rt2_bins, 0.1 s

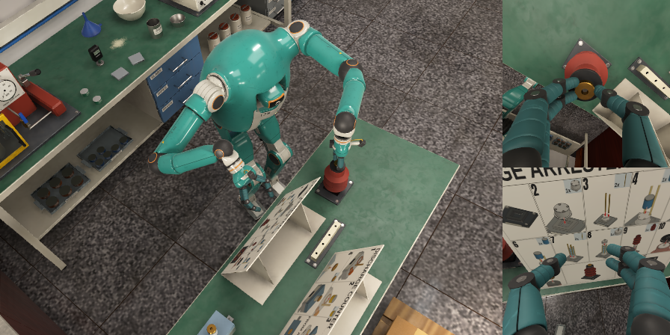R 494 -366 195, 76 7 -65, 10 -100 1, 59, tips 0 -39 145, 12 38 147, -12 37 146. L 563 -46 185, -1 1 -100, 71 -71 -1, 22, tips 0 20 146, 12 -18 147, -12 -20 146. Base. Camera 1122 -833 1531, -47 33 -82, 66 75 -8

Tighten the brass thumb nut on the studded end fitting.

0 128 128 128 128 128 128 134 128 128 128 128 128 128 128 128 128 128 128 128 128 128 128 205 128 129 128 128 127 128 128 127 128 128 128 128
